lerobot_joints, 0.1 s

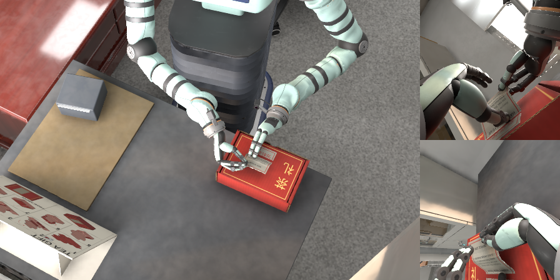R joints 42 2 -45 80 11 -35 151, 528 190 919, 21 98 4, 84 -16 -52, 0, tips 10 37 103, 18 40 105, 4 44 105. L joints 2 40 -24 120 -56 -29 101, 486 211 914, 85 -18 -50, -49 10 -87, 62, tips 13 -4 105, 18 -78 105, 4 -79 105. Torso joints 246. Base. Camera 1148 255 2420, -40 -11 -91, -25 97 0
{"right_j1.pos": 42.3, "right_j2.pos": 1.6, "right_j3.pos": -45.1, "right_j4.pos": 80.5, "right_j5.pos": 11.5, "right_j6.pos": -34.7, "right_j7.pos": 151.1, "right_grip.pos": 0, "right_thumb_x.pos": 10.4, "right_thumb_y.pos": 36.7, "right_thumb_z.pos": 103.1, "right_index_x.pos": 18.1, "right_index_y.pos": 39.9, "right_index_z.pos": 104.7, "right_middle_x.pos": 3.6, "right_middle_y.pos": 43.8, "right_middle_z.pos": 105.0, "left_j1.pos": 1.8, "left_j2.pos": 39.9, "left_j3.pos": -24.3, "left_j4.pos": 119.8, "left_j5.pos": -56.3, "left_j6.pos": -29.1, "left_j7.pos": 101.5, "left_grip.pos": 77, "left_thumb_x.pos": 12.6, "left_thumb_y.pos": -4.1, "left_thumb_z.pos": 104.6, "left_index_x.pos": 17.8, "left_index_y.pos": -78.1, "left_index_z.pos": 105.0, "left_middle_x.pos": 3.8, "left_middle_y.pos": -78.7, "left_middle_z.pos": 105.2, "t1.pos": 246.2, "forward.pos": 0.0, "left.pos": 0.0, "turn_left.pos": 0.0}

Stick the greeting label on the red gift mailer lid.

{"right_j1.pos": 42.4, "right_j2.pos": 1.6, "right_j3.pos": -45.1, "right_j4.pos": 80.4, "right_j5.pos": 11.5, "right_j6.pos": -34.8, "right_j7.pos": 151.1, "right_grip.pos": 0, "right_thumb_x.pos": 13.5, "right_thumb_y.pos": 39.5, "right_thumb_z.pos": 102.3, "right_index_x.pos": 16.8, "right_index_y.pos": 36.8, "right_index_z.pos": 103.3, "right_middle_x.pos": 3.7, "right_middle_y.pos": 41.9, "right_middle_z.pos": 104.1, "left_j1.pos": 1.9, "left_j2.pos": 39.8, "left_j3.pos": -24.3, "left_j4.pos": 119.7, "left_j5.pos": -56.4, "left_j6.pos": -29.1, "left_j7.pos": 101.5, "left_grip.pos": 86, "left_thumb_x.pos": 13.5, "left_thumb_y.pos": 3.7, "left_thumb_z.pos": 103.9, "left_index_x.pos": 17.8, "left_index_y.pos": -78.3, "left_index_z.pos": 105.0, "left_middle_x.pos": 3.8, "left_middle_y.pos": -78.9, "left_middle_z.pos": 105.2, "t1.pos": 246.0, "forward.pos": 0.0, "left.pos": 0.0, "turn_left.pos": 0.0}
